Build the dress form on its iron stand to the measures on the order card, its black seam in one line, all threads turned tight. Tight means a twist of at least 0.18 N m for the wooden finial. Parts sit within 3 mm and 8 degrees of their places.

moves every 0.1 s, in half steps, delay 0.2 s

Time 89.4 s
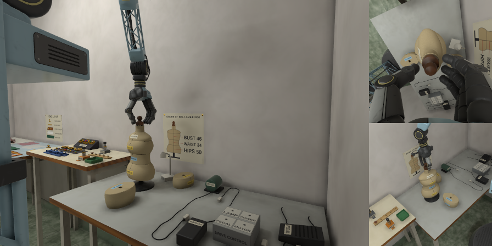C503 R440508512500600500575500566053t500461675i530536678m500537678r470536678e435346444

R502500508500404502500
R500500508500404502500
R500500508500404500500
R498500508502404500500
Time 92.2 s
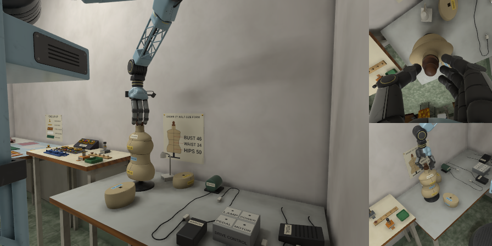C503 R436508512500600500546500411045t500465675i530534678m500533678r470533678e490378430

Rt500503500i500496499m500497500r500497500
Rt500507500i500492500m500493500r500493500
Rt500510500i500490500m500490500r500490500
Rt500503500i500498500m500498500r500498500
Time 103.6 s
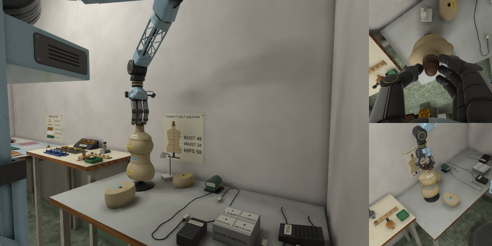C503 R436508513500600500546500411034t500471675i530526677m500528678r470526677e490379431

R500500500500522500500
R500498502500542500500m500491498e492490502
R500498502500560500500
R502500504500574500500i500497500r500499500
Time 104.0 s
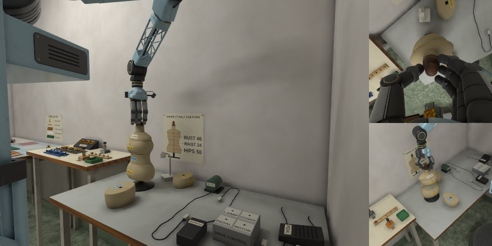C503 R436508513500600500536500407033t500472675i530524677m500528678r470522676e489378431

R502500504500584498500e474474510
R504500504498588498500
R504500504498590500500
R506500504500592500500
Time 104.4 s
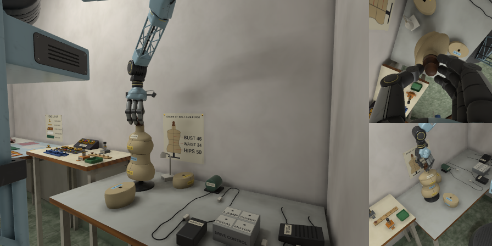C503 R436508515500600500473500404032t500472675i530524677m500528678r470521676e484373433

R506500502500594498500e468472510
R506500500498594498500
R506502500498596500500
R508502500500598500500
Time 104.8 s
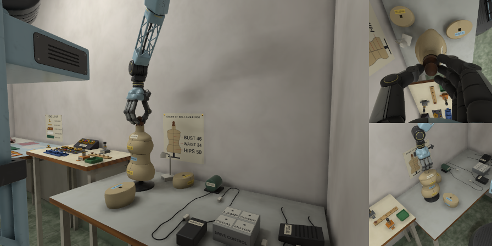C503 R437508516500600500424500435032t500472675i530524677m500528678r470521676e479368435

R508500498500598500500
R508500496498598500500e464474508
R506502494498598500500e464476508
R506502494498598500500
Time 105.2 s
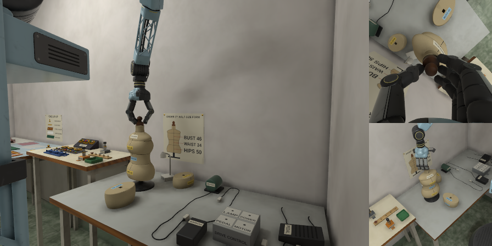C503 R439508516500600500400500501032t500472675i530524677m500528678r470521676e470361437

R504500492500598500500
R504500492500598498500
R502502490498598498500e456478508
R500502492498596500500e458480508
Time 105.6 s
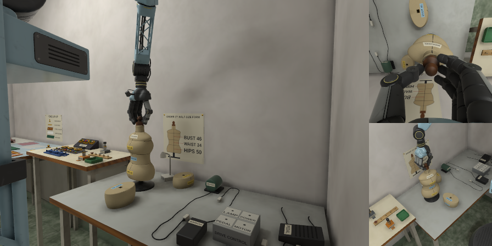C503 R440508516500600500426500567032t500472675i530524677m500528678r470521676e462356439

R500502490500596500500e454480508
R498500490500598498500e450478510
R498500492500598498500e448482510
R496502492500598500500
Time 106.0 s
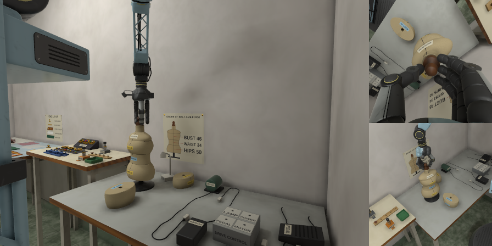C503 R441508514500600500497500600032t500473675i530524677m500528678r470521676e450350441

R496500492500598500500
R496502494500596498500
R494502496500596498500
R494500496500596498500
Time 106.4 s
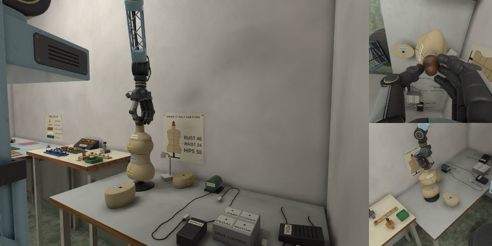C503 R440508512500600500556500583032t500473675i530524677m500528678r470521676e442348442

R494502498500596500500
R494502498500596500500e452496512
R494502500500598498500
R496502502498598498500
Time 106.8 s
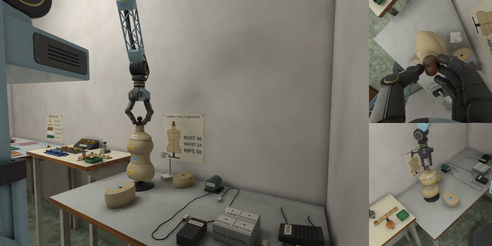C503 R438508511499600500599501517032t500473675i530524677m500528678r470521676e428345445

R496502502498596498500e450502512
R498502502500596498500
R500502504500596498500
R498502504500596498500
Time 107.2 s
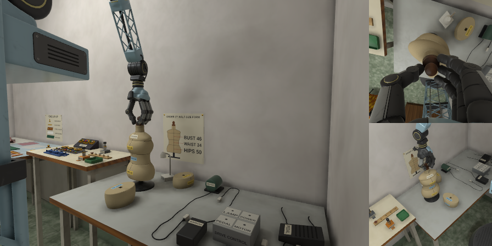C503 R437508512499600500590500456032t500473675i530524677m500528678r470521676e419345448

R500502506498598498500
R502502504498596498500
R504502504500586498500
R504502504500574498500e464512510
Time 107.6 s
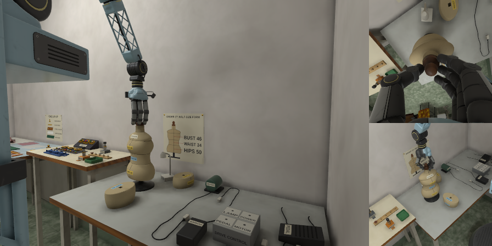C503 R436508513499600500538500408032t500472675i530524677m500528678r470521676e408347450

R504502502498558498500
R504502500498540498500
R504502498500522500500
Rt500509498i500497499m500491498
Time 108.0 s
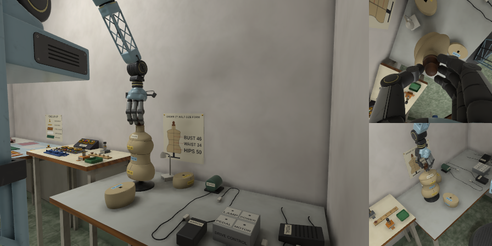C503 R435508514500600500486500401032t500473675i530524677m500528678r470521676e398349453

hold
hold
hold
hold
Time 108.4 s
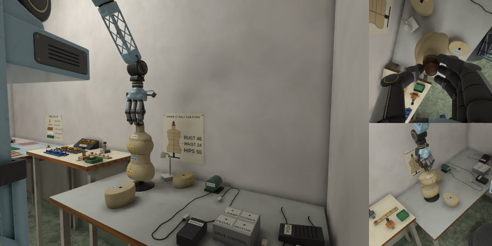C503 R436508514500600501483501402032t500472675i530524677m500528678r470521676e398349453

R506502496498500500500t500507498m500493498
R504502496498502500500t500503499i500499499m500497499
R504502496498504500500t500499500i500501500m500501500
R504502496r500501500
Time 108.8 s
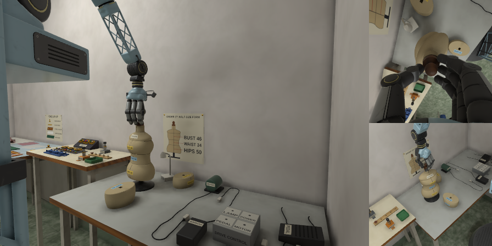C503 R436508515500600500482500402033t500472675i530524677m500528678r470521676e398349453

R504502494500484500500t500499500i500501500m500501500r500502500
R504502494500466500500i500502500m500501500
R502502492498450500500t500498500i500503500m500503500r500503500
R500502492498436500500t500495500i500508501m500506500r500508501
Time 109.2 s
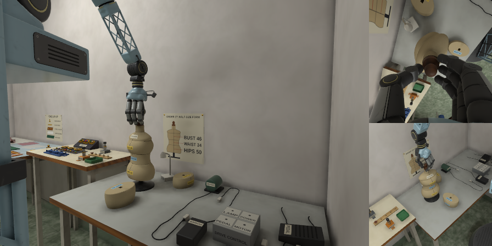C503 R436508514500600501492501400038t500469676i530525677m500530679r470523676e399349452

R500502492500422500500t500491500i500510501m500507500r500512501
R502500492500410502500t500491500m500504500r500510501
R504498492500402502500t500496500i500505500e560488486
R506500494500400502500t500503500i500499500m500497500r500500501e562490486
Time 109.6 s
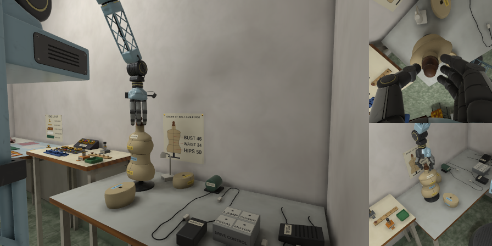C503 R436509512500600500546500411052t500461676i530534678m500536679r470533677e407347451

R506500496500400502500m500498499r500499500
R508500496500400500500t500501500i500499500r500499500
R508500498500400500500t500501500m500499500
R508500498500400502500t500501500i500499500
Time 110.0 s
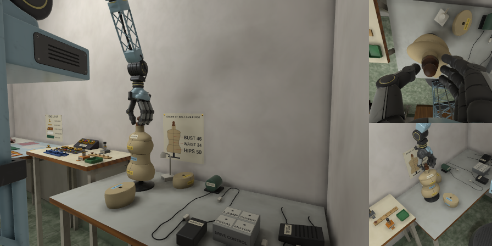C503 R437509512500600500591500458048t500463676i530534678m500534678r470534678e416346448

R508500500500402502500e564502486
R508500500500406502500
R506500502500418502500
R504500502500432502500
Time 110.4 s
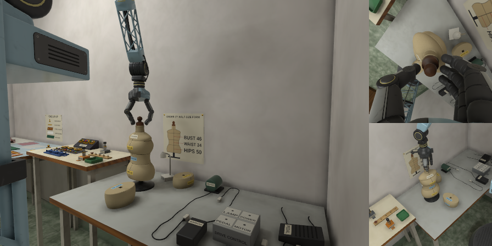C503 R439509512500600500595500530047t500464676i530533678m500534678r470534678e428346446

R502500502500448500500
R502498502500464500500
R500498502500482500500i500501500
hold
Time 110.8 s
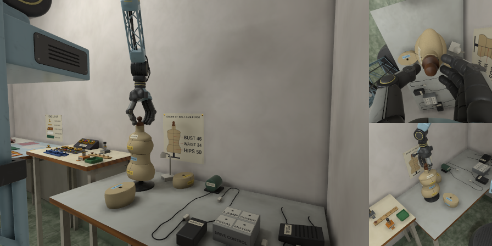C503 R440509512500600500571500570047t500464676i530533678m500534678r470534678e436347444

hold
R500498498
R500496498t500502500i500498500m500498500r500499500
Rt500505500i500495500m500494500r500495500
Rt500508500i500492500m500491500r500492500
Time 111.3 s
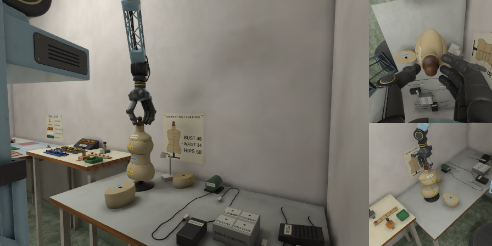C503 R440509512500600500568500573047t500464676i530534678m500534678r470534678e437347444

Rt500511500i500490500m500489500r500490500
Rt500504500i500498500m500499499r500498500
Rt500505498i500500499m500496498r500500499
Rt500513494i500496498m500491496r500497498
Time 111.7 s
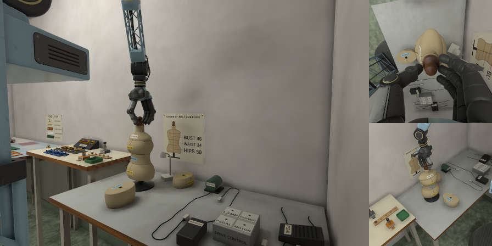C503 R440508512500600500568500573033t500471676i530525678m500528679r470525678e437346443

Rt500522491i500490497m500485496r500491497
Ri500490497m500485496
R498502500500512500500t500521491i500489497m500483495r500493498
R498506500500528500500t500519492i500489496
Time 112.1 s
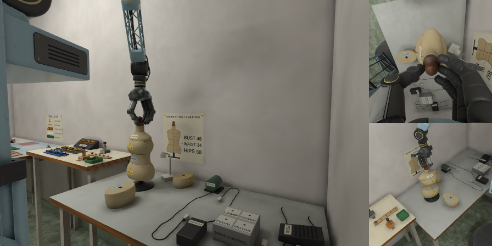C503 R440508512500600500568500573030t500475674i530525677m500528678r470520675e437346443

R496510500500546500500t500521492i500485496m500479494r500494499
R494512500500560500500
R494512500500576498500t500520493r500497500
R492512500500590498500e452502516
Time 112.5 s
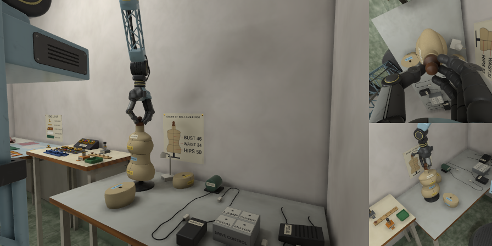C503 R439508511499600499584501555027t500478673i530524677m500528678r470514674e435346444

R492514502500600498500e448504516
R494514502500602498500e442506518
R494512504500602496500t500522491i500487496m500482495e438508520
R494514506498602496500
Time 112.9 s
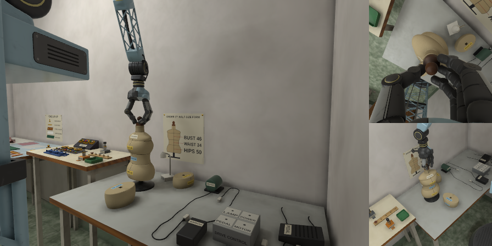C503 R437508511499600500600501491027t500477673i530524677m500528678r470512674e426345446

R498514506498602498500t500520492i500488496m500483495r500501500
R500512506498598498500
R502512506498586498500
R502512504498572498500t500516495i500490497m500485496r500503501
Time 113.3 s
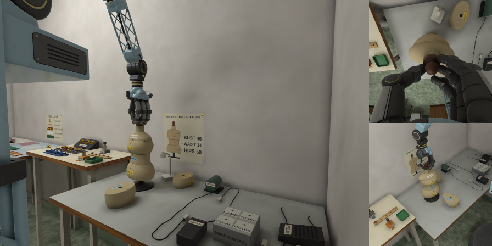C503 R435508512499600501562501421027t500478673i530524677m500528679r470513674e411346449

R504512502498556498500t500513496i500491497m500487496r500504501
R508514502498540498500t500508498i500493498m500490497r500505502
R508516502498524498500
Rt500504500i500495499r500503501
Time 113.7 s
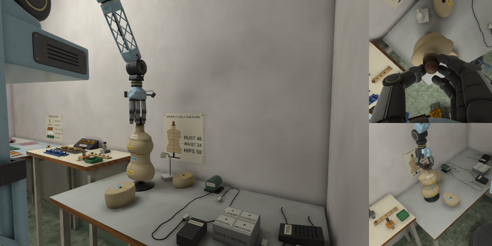C503 R435508513499600501528501404022t500481672i530524677m500527678r470516675e405347450

Rm500491498
hold
R508516498
R508510498
R508506498t500503500i500496499m500493498
R506506500t500501500i500499500m500498500
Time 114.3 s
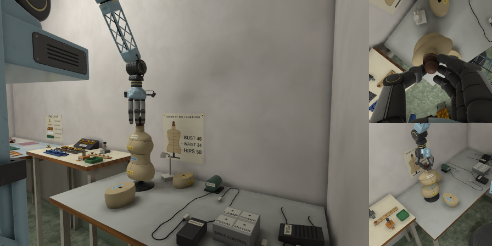C503 R435508513500600501522501403021t500482672i530523677m500526678r470519676e403347451

R506506500t500500499i500501500m500501500
Ri500502500m500502500r500501500
Rt500499500m500502500r500502500
Rt500498500i500502500m500502500r500502500
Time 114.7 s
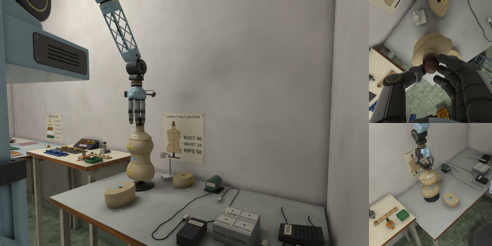C503 R435507513500600501522501402022t500481672i530523677m500526679r470519676e403347451

Rt500496501i500504500m500503500r500504500
Rt500489503i500507501m500507500r500509501
Rt500481504i500510501m500509500r500513502
Rt500477505m500506500r500512502
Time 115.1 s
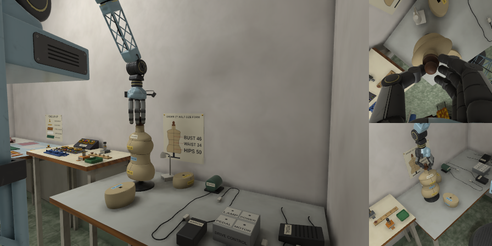C503 R435508513500600500522500402029t500478671i530528677m500531679r470524676e403347451

Rt500479503
Rt500493501
R500498498t500501500i500503500m500501500r500503500
R500492500t500501500i500506500m500504500r500506500
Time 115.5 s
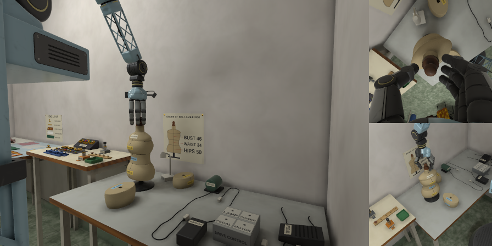C503 R436508513500600500521500402057t500457676i530535678m500537679r470535678e403348451

R500480500t500496500i500509500m500508500r500509500
R500462500t500492500i500510500m500510500r500510500
R500444500t500490500i500510500m500510500r500510500e498468470
R500426500
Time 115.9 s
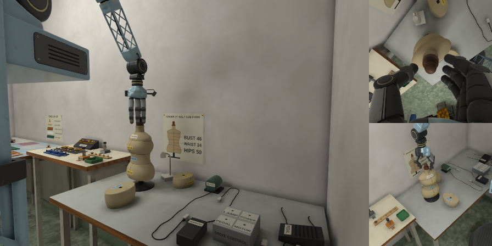C503 R436504513500600500521500402066t500455676i530544678m500544679r470544678e402345449

R500416500
R498422500
R500436500
R502458502
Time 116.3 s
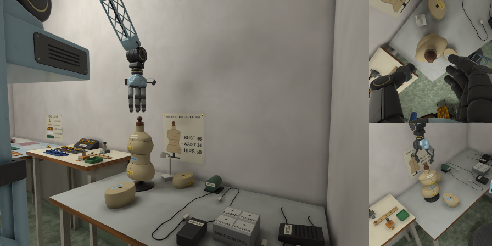C503 R436489513500600500521500402079t500448676i530550678m500550679r470550678e401338442

R502474502
R500488500
hold
hold
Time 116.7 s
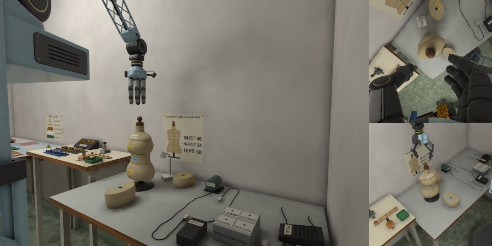C503 R436481513500600500521500402079t500448676i530550678m500550679r470550678e400334437

hold
hold
hold
hold
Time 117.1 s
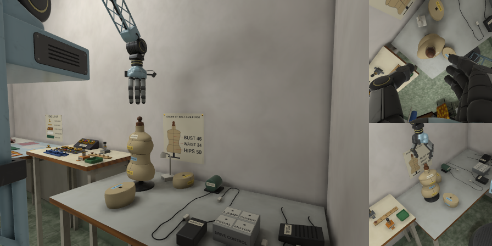C503 R436481513500600500521500402079t500448676i530550678m500550679r470550678e399334437

hold
hold
hold
hold
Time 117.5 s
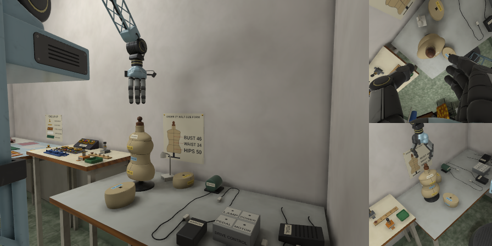C503 R436481513500600500521500402079t500448676i530550678m500550679r470550678e400334437

done
